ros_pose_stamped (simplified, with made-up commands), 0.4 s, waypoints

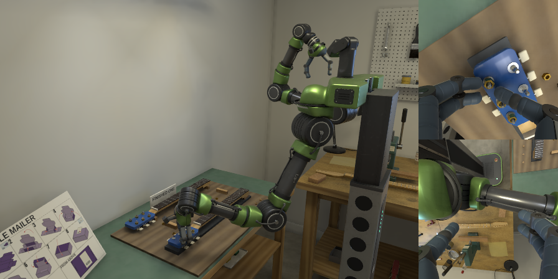R 222 -272 1548, -17 4 -98, 99 0 -17, 90, tips 0 -54 146, 12 53 147, -12 53 147. L 473 524 917, 5 -4 -100, 82 -56 7, 15, tips 0 16 129, 12 -17 130, -12 -15 131. Base. Camera -280 1441 1672, 54 -79 -27, -82 -57 1
right_pose: {position: {x: 0.2220, y: -0.2725, z: 1.5476}, orientation: {x: -0.705, y: -0.704, z: 0.046, w: 0.076}}
right_gripper: {position: 0.0899}
right_thumb: {thumb_x: 0.0000, thumb_y: -0.0540, thumb_z: 0.1458}
right_index: {index_x: 0.0115, index_y: 0.0530, index_z: 0.1468}
right_middle: {middle_x: -0.0115, middle_y: 0.0530, middle_z: 0.1468}
left_pose: {position: {x: 0.4729, y: 0.5236, z: 0.9167}, orientation: {x: 0.884, y: 0.466, z: 0.014, w: 0.032}}
left_gripper: {position: 0.0153}
left_thumb: {thumb_x: 0.0000, thumb_y: 0.0164, thumb_z: 0.1294}
left_index: {index_x: 0.0115, index_y: -0.0165, index_z: 0.1305}
left_middle: {middle_x: -0.0115, middle_y: -0.0155, middle_z: 0.1306}
base: {forward: 0.0000, left: 0.0000, turn_left: 0.000}

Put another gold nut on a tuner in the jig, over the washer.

right_pose: {position: {x: 0.2223, y: -0.2724, z: 1.5475}, orientation: {x: -0.705, y: -0.704, z: 0.045, w: 0.076}}
right_gripper: {position: 0.0901}
right_thumb: {thumb_x: 0.0000, thumb_y: -0.0543, thumb_z: 0.1458}
right_index: {index_x: 0.0115, index_y: 0.0526, index_z: 0.1468}
right_middle: {middle_x: -0.0115, middle_y: 0.0526, middle_z: 0.1468}
left_pose: {position: {x: 0.4732, y: 0.5240, z: 0.9338}, orientation: {x: 0.884, y: 0.466, z: 0.015, w: 0.030}}
left_gripper: {position: 0.0166}
left_thumb: {thumb_x: 0.0000, thumb_y: 0.0181, thumb_z: 0.1295}
left_index: {index_x: 0.0115, index_y: -0.0168, index_z: 0.1305}
left_middle: {middle_x: -0.0115, middle_y: -0.0172, middle_z: 0.1307}
base: {forward: 0.0000, left: 0.0001, turn_left: 0.000}
